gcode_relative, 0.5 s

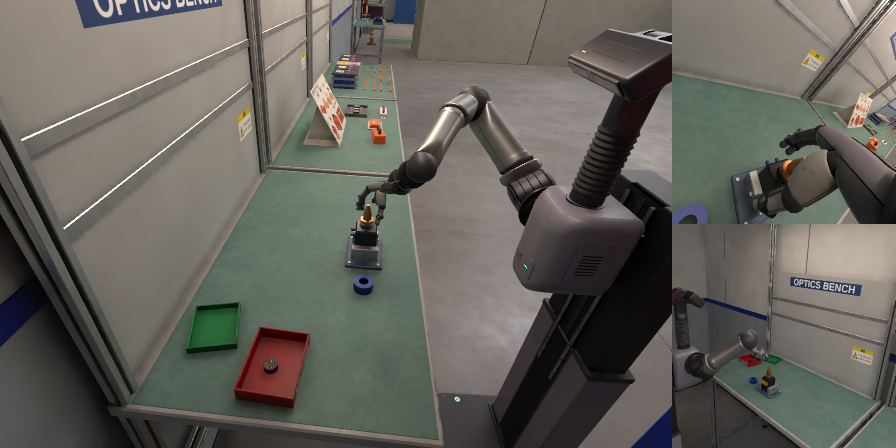R 477 -150 197, 23 12 -96, 56 -83 3, 65, tips 13 1 104, 20 78 106, 5 78 106, -8 34 55. Base. Camera 537 667 710, 3 -83 -56, -100 -5 3

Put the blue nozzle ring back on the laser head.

G91 G1 X2.4 Y60.7 Z-103.3 A-6.7 B9.8 C24.9 S64.6
